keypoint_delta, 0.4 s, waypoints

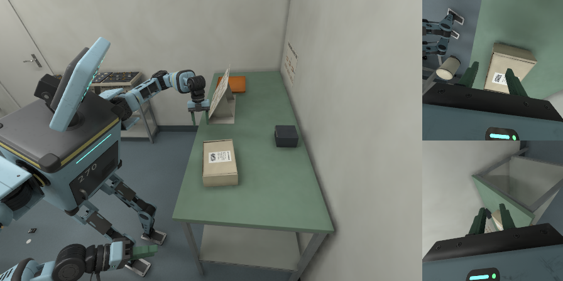R -240 644 250, 82 48 30, -52 85 6, 30. L -107 608 875, 0 97 -24, 100 0 1, 60. Base. Camera 802, -5 64 76, 100 8 0

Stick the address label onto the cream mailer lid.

L461492559498501500498500500 B500500500
